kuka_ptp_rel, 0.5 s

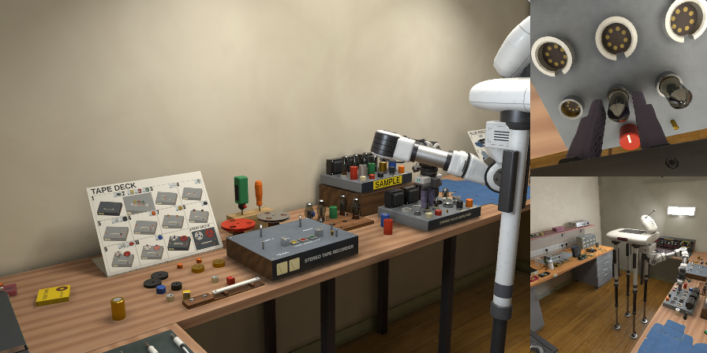R joints -42 104 94 126 -100 -79 -79, 607 -138 84, 0 0 -100, -6 -100 0, 29. Torso joints 604. Base. Camera -560 1444 610, 81 -55 -21, -57 -82 -3

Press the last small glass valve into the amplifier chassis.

PTP_REL {A1 -7.67, A2 3.29, A3 -8.58, A4 -4.03, A5 -7.88, A6 -6.13, A7 10.16}
GRIP(33.3)
